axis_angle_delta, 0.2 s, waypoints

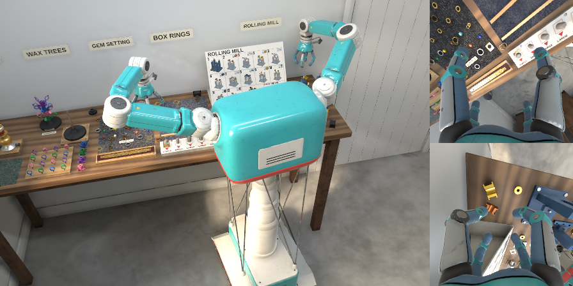R 509 -448 157, -5 3 -100, -74 67 5, 59, tips 0 -39 123, 34 0 123, 0 34 123, -34 0 123. L 348 431 227, 1 0 -100, 0 -100 0, 126, tips 0 73 123, 73 0 123, 0 -73 123, -73 0 123. Base. Camera -1090 551 1252, 71 -21 -67, -32 -94 -5

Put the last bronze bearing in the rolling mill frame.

right position: 2.3 0.8 -4.1; rotation: 0.04 0.03 -1.00 20.5; gripper: 4.1; thumb: 0.0 0.5 0.0; index: -0.1 0.0 0.0; middle: 0.0 -0.1 0.0; ring: 0.1 0.0 0.0
left position: 0.0 0.0 0.0
base: 0.0 0.0 0.0
